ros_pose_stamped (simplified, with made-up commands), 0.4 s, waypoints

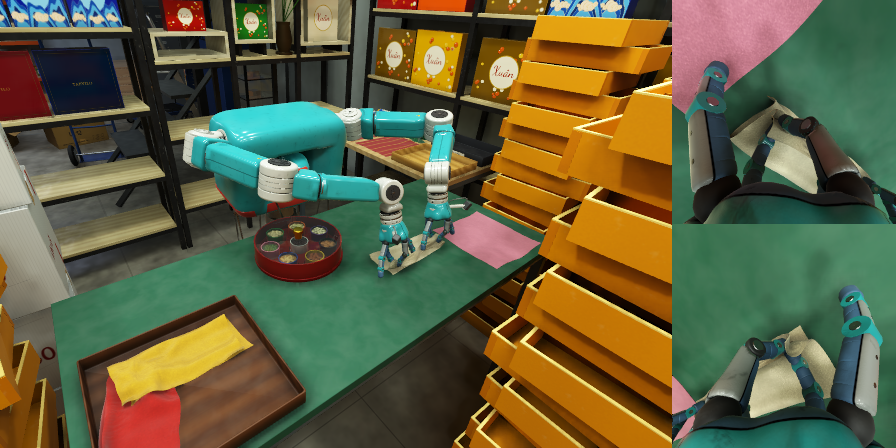R 556 77 28, 32 4 -95, -94 -13 -32, 0, tips 0 -1 121, 75 0 122, 0 9 121, -76 0 122. L 538 272 28, 24 0 -97, 97 6 24, 0, tips 0 0 122, 75 0 122, 0 -12 121, -75 0 122. Base. Camera 1097 -560 648, -68 52 -52, 59 81 4
right_pose: {position: {x: 0.5565, y: 0.0771, z: 0.0279}, orientation: {x: -0.744, y: 0.648, z: -0.108, w: 0.122}}
right_gripper: {position: 0.0000}
right_thumb: {thumb_x: 0.0000, thumb_y: -0.0014, thumb_z: 0.1205}
right_index: {index_x: 0.0753, index_y: 0.0000, index_z: 0.1217}
right_middle: {middle_x: 0.0000, middle_y: 0.0091, middle_z: 0.1207}
right_ring: {ring_x: -0.0756, ring_y: 0.0000, ring_z: 0.1216}
left_pose: {position: {x: 0.5376, y: 0.2724, z: 0.0279}, orientation: {x: 0.679, y: 0.724, z: 0.085, w: 0.087}}
left_gripper: {position: 0.0000}
left_thumb: {thumb_x: 0.0000, thumb_y: 0.0002, thumb_z: 0.1220}
left_index: {index_x: 0.0755, index_y: 0.0000, index_z: 0.1216}
left_middle: {middle_x: 0.0000, middle_y: -0.0122, middle_z: 0.1214}
left_ring: {ring_x: -0.0750, ring_y: 0.0000, ring_z: 0.1222}
base: {forward: 0.0000, left: 0.0000, turn_left: 0.000}

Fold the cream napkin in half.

right_pose: {position: {x: 0.5588, y: 0.0774, z: 0.0287}, orientation: {x: -0.743, y: 0.649, z: -0.110, w: 0.124}}
right_thumb: {thumb_x: 0.0000, thumb_y: 0.0194, thumb_z: 0.1033}
right_index: {index_x: 0.0757, index_y: 0.0000, index_z: 0.1219}
right_middle: {middle_x: 0.0000, middle_y: -0.0213, middle_z: 0.0951}
right_ring: {ring_x: -0.0752, ring_y: 0.0000, ring_z: 0.1217}
left_pose: {position: {x: 0.5375, y: 0.2726, z: 0.0275}, orientation: {x: 0.679, y: 0.724, z: 0.085, w: 0.087}}
left_thumb: {thumb_x: 0.0000, thumb_y: -0.0233, thumb_z: 0.1019}
left_index: {index_x: 0.0761, index_y: 0.0000, index_z: 0.1214}
left_middle: {middle_x: 0.0000, middle_y: 0.0212, middle_z: 0.0941}
left_ring: {ring_x: -0.0748, ring_y: 0.0000, ring_z: 0.1223}
